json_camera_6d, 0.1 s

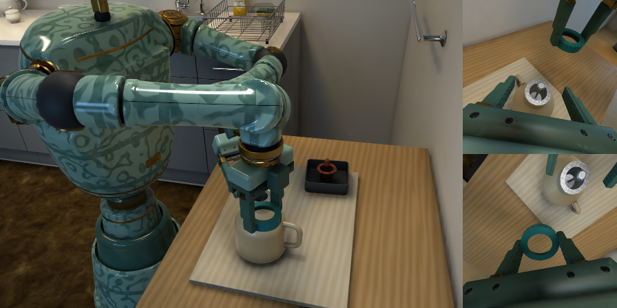R 55 105 732, 7 83 55, 70 -43 57, 61. L 54 62 853, 35 88 -34, -92 25 -29, 85. Base. Camera 699, -6 -84 -54
{"right": {"position": [0.055, 0.105, 0.732], "rotation": [-0.713, -0.344, 0.611, 0.698, -0.431, 0.572], "gripper": 0.061}, "left": {"position": [0.054, 0.062, 0.853], "rotation": [0.166, -0.412, -0.896, -0.924, 0.253, -0.288], "gripper": 0.085}, "base": [0.000, 0.000, 0.000]}

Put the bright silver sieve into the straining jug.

{"right": {"position": [0.055, 0.105, 0.732], "rotation": [-0.713, -0.344, 0.611, 0.698, -0.431, 0.572], "gripper": 0.048}, "left": {"position": [0.049, 0.045, 0.854], "rotation": [0.166, -0.412, -0.896, -0.923, 0.253, -0.288], "gripper": 0.101}, "base": [0.000, 0.000, 0.000]}
